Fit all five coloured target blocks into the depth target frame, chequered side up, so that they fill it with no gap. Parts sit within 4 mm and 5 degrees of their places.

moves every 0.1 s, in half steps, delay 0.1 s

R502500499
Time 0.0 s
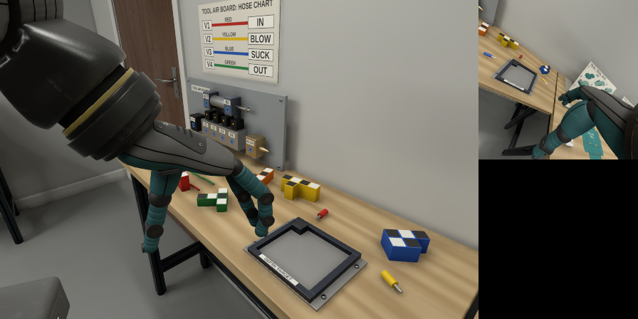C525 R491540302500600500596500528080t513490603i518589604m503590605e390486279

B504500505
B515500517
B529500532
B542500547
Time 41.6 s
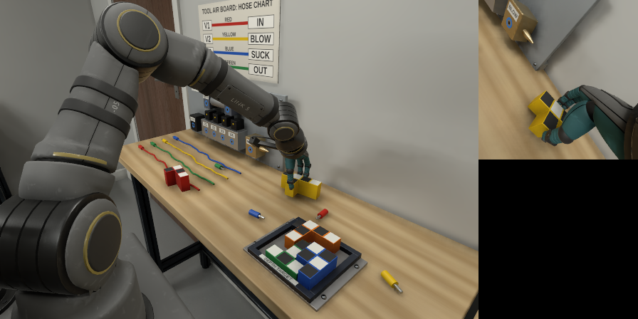C525 R534585411500600500560500580045t510511605i518569606m503569607e461500353

R478430425500436500500e511448424
R469454400500424500500e519450419
R466476387500418500500e522464429
R463492382500416500500e522476444
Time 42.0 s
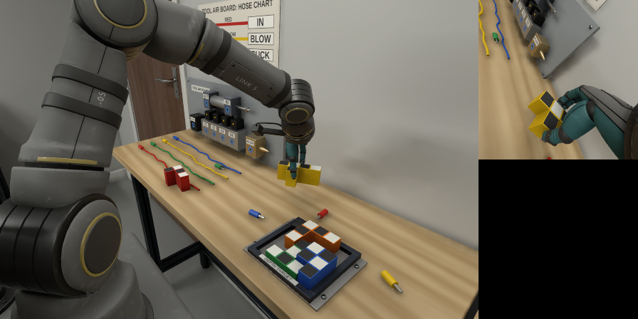C525 R529574395501600500519500598045t510511605i518569606m503569607e463492340

R463498382500414500500e522486458
R463500382500416500500e519492468
R464500384500420500500
R468502393500430500500
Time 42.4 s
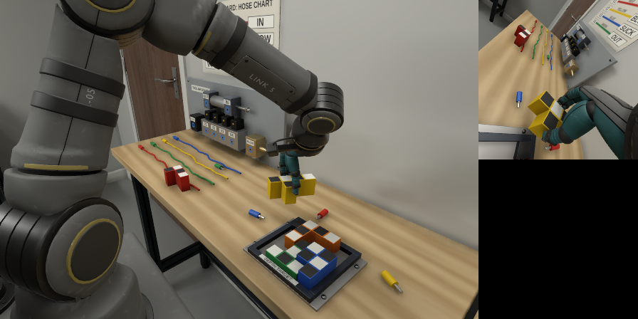C525 R523574377502600500475500597045t510511605i518569606m503569607e466489333

R471508406498440501500
R478520430499456503500
R484528453499468503500
R492530474
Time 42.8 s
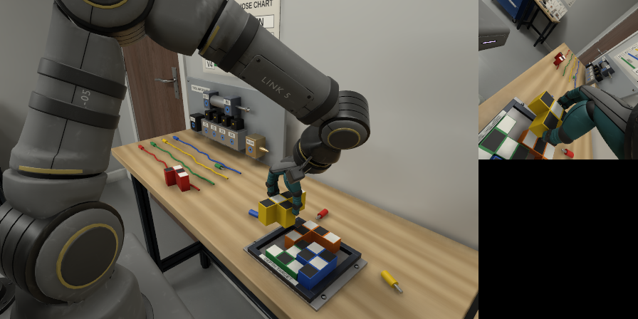C525 R518577361502600502442500582045t510511605i518569606m503569607e469490331

R496524488
R499516496
hold
hold
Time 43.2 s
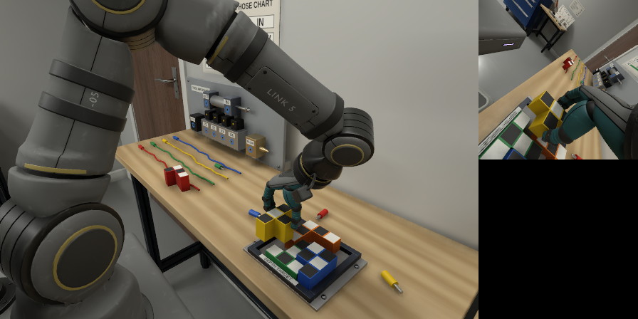C525 R518580360501600501440500580045t510511605i518569606m503569607e470491333

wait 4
R502500499501498497500
hold
R500502500502500496500
R501506502
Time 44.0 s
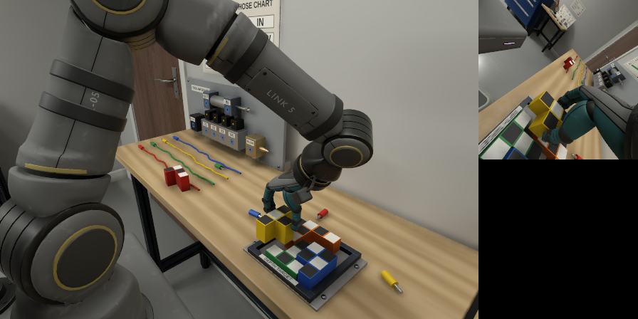C525 R518580360503600502439500579045t510511605i518569606m503569607e470490332

R500512500
R502512499
R502510499
R503508501
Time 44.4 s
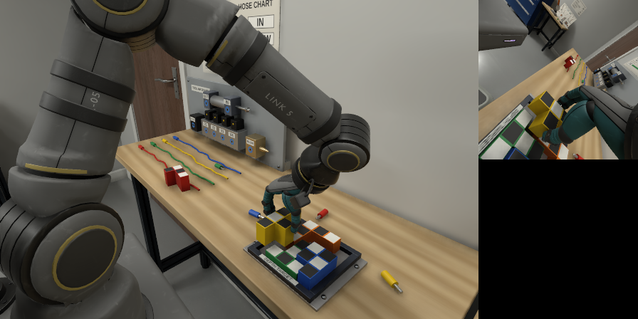C525 R518582360503600502439500580045t510511605i518569606m503569607e471491333

R503508501
R502508499
R501510497
R499510496
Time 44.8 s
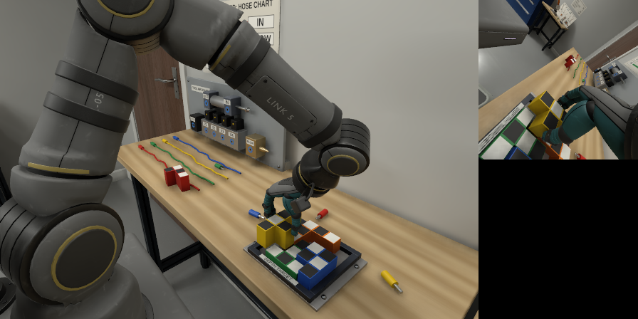C525 R518584360503600502439500580045t510511605i518569606m503569607e472492334

R501510497
R502508499
R503508501
R504508502
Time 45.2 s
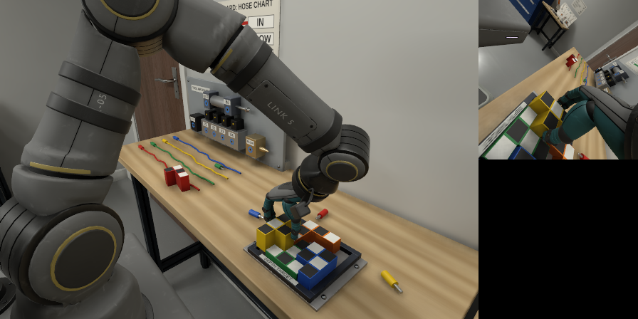C525 R518586359503600502439500580045t510511605i518569606m503569607e472492334

R503510501
R501512502
R500512500
R500510500
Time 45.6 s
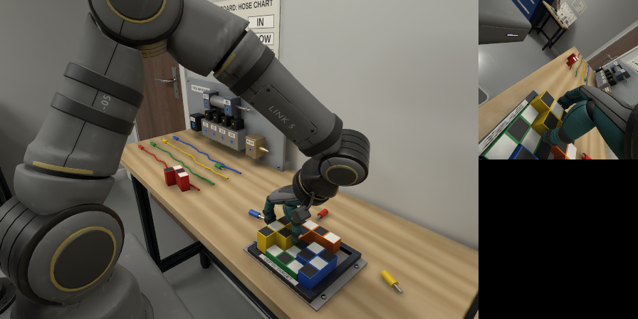C525 R518588360503600502439500580045t510511605i518569606m503569607e473493335

R500508500
hold
R500502500
hold
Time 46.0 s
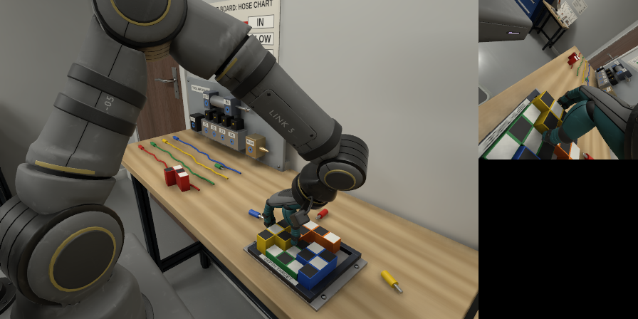C525 R518589360503600502439500580045t510511605i518569606m503569607e474493336

hold
Rt502512499i500496500m500493499
R502498499t500501500i500499500m500499500
R502496499t500499500i500501500m500501500
Rt499499500i500502500m500502500
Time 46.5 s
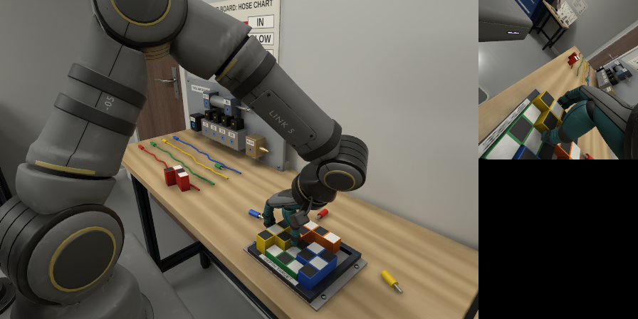C525 R518589360503600502439500580048t510509605i518570606m503570607e474493336

R500496500t499499500i500502500m500502500
R500496500t500498500i500503500m500503500
R500494500t501491499i500508500m500508499
R502492499t502489500i500512500m500510499
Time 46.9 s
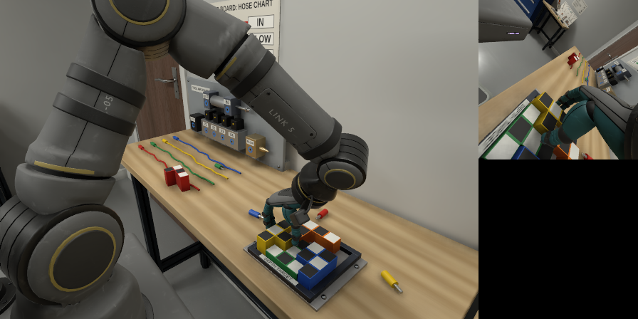C525 R518588360503600502439500580059t510504605i518577606m503576607e473493335

R502482499i500508499
R498470501t502495500i500502499m500503499e484490494
R484450516i500499499
R465440537498502501500i500502498
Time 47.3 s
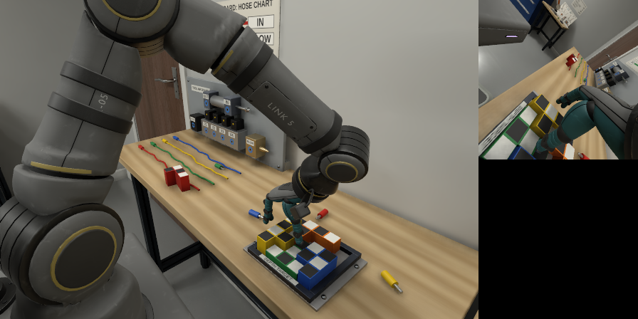C525 R517583360504600502440500580070t512497605i517579607m503581606e471491334

R436450566498504501500i500504498
R413472589499506503500i500504498
R397490605499506503500i500504498
R393496608499506503500i500504498
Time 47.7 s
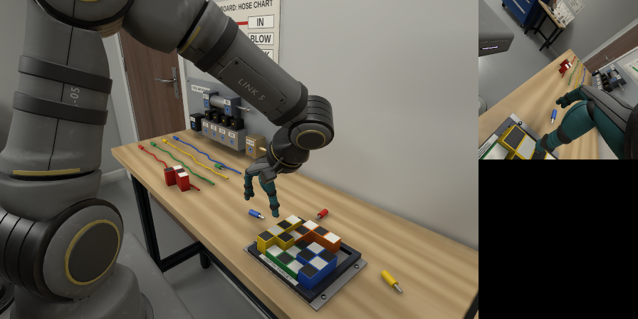C525 R503577374503600501442501581070t512497605i517579607m503581605e461486327

R393498608499506503500
R393498608501506502500i501504498
R394500610501508502500i501504498
R392500611501508502500
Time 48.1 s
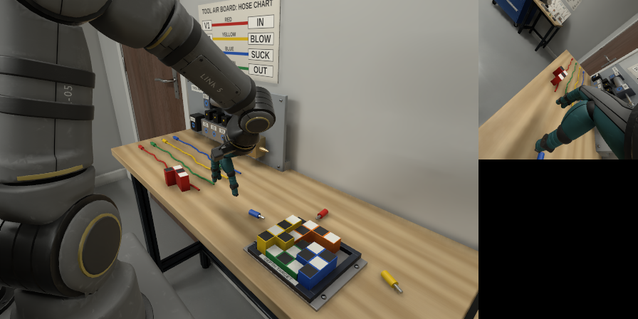C525 R482577396502600500446501584070t512497605i518580607m503581605e456485326

R394500610501508502500i500504498
R392498611501506502500e472512544
R394498610501506502500e468516552
R394500607501506502500
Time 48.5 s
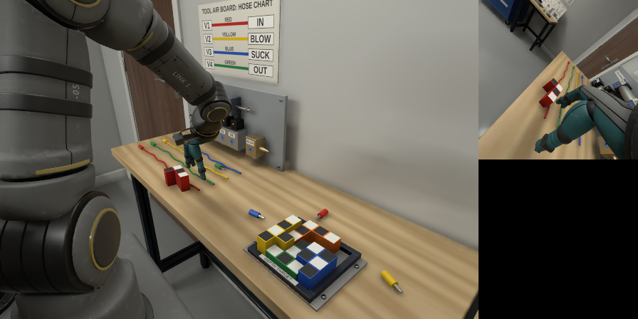C525 R465577413501600500449501586071t512497605i518580607m503581605e452487333

R405502598501506502500
R417506587501506502500
R436516566
R457526547
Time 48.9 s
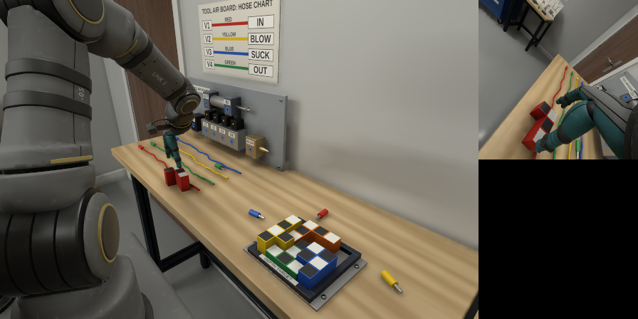C525 R449578429501600499452501588071t512497605i518580607m503581605e447491342

R478530525501502502500
R492526510
R499516503
hold
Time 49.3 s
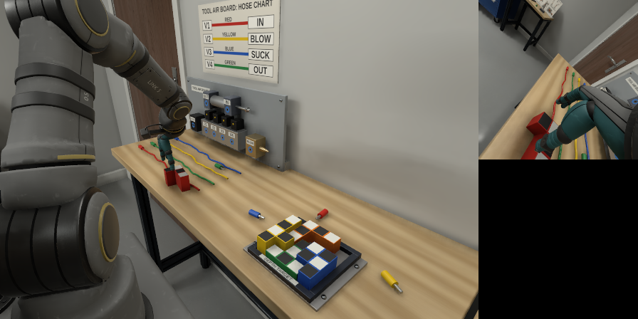C525 R446583432500600499453500588071t512497605i518580607m503581605e446494346

hold
hold
R503506498t500501500i500505499m500497500
R503516498t500507500i500499499m500492500
R503524498t500510500i500495499m500488500
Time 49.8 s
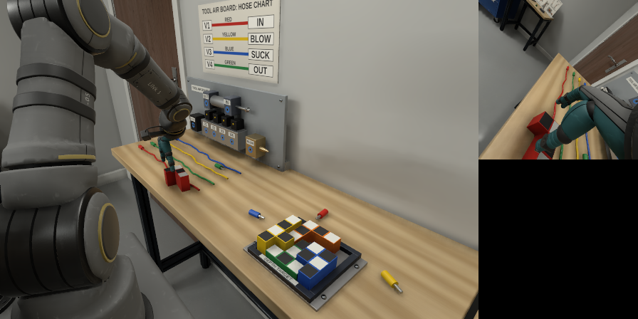C525 R446584432500600500453500588068t512499605i518581607m503578605e446494347

R503528498t500510500i500494499
R502524499t500508499
R503518498503500501500t500502500i500495499
R502510499t500503500i500493500
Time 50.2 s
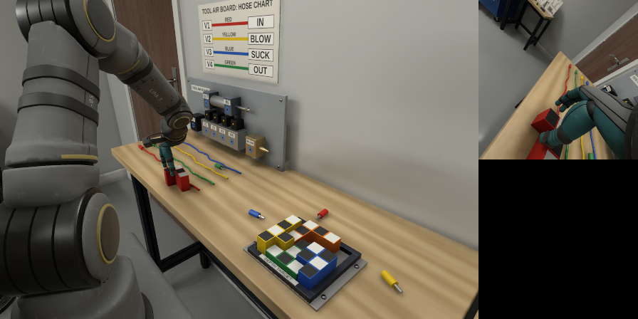C525 R446588432500600500453500588050t513509605i517575606m503569605e447496349

Rt500506500i500497500m500496500
R502500499500500500500t500501500i500501500m500499500
R502498499t500501500i500499500m500499500
Rt500498500i500497500m500501500
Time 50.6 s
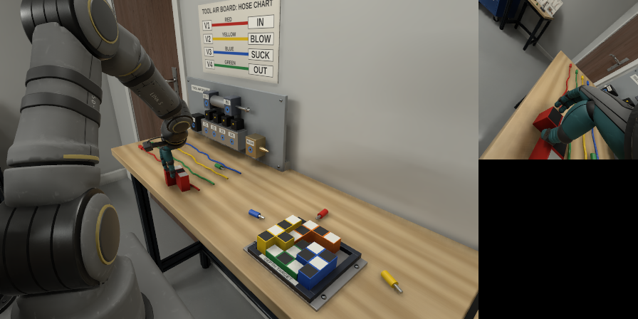C525 R446590432500600501453499588044t513512605i517571606m503567605e447496349

hold
hold
hold
Rt500515500i500489500m500489500
Rt500519500i501489500m500490501
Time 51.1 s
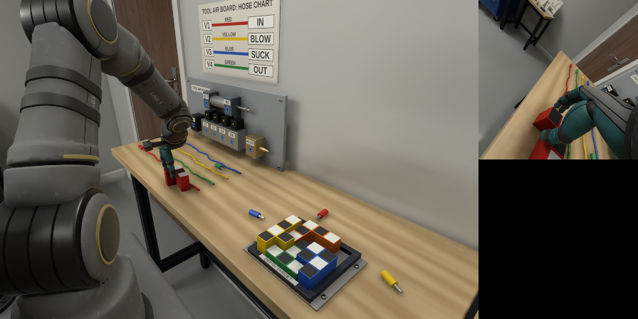C525 R446589432500600501452500588041t513512605i517566606m503566606e447496349

Ri501489500m500490501
Ri500491499m500491499
Rt501510498i500489499m501489498
Rt501515496i499489498m501487497
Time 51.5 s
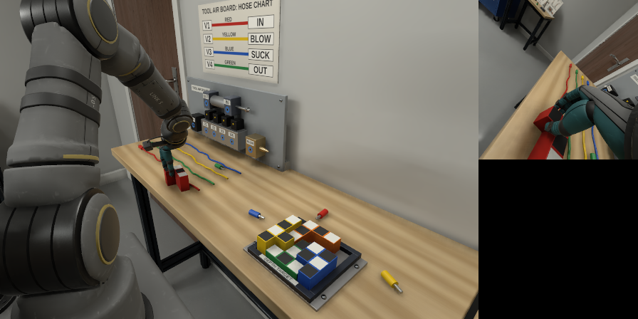C525 R446589432500600501452499588020t512523606i518557606m503556607e447496349

Rt501518495i499488498
Rt501521494i499488497
Rt500524493
Rt500526492
hold
